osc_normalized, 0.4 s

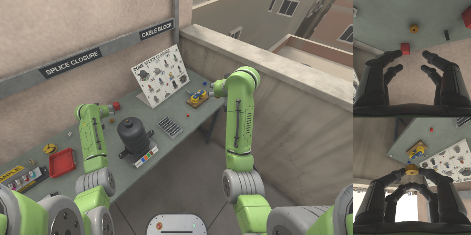R 625 -191 1135, 68 0 -73, 0 100 0, 19, tips 19 -17 145, 18 18 146, -18 5 145, -18 -4 145. L 675 421 927, 66 17 -74, -25 97 0, 41, tips 18 29 147, 18 -29 147, -18 -29 147, -18 29 146. Base. Head 0 52. Camera 109 1 1599, 61 0 -79, 0 -100 0

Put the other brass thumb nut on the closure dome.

[0.000, 0.000, 0.000, 0.000, 0.000, 0.000, 0.93, 0.000, 0.000, 0.000, 0.000, 0.000, 0.000, 0.000, 0.000, 0.000, 0.000, 0.000, 0.000, 0.005, 0.028, -0.042, -0.011, -0.007, 0.013, 0.35, 0.000, 0.000, 0.000, 0.000, 0.000, 0.000, 0.000, 0.000, 0.000, 0.000, 0.000, 0.000, 0.000, 0.000, 0.000, 0.000, 0.000]
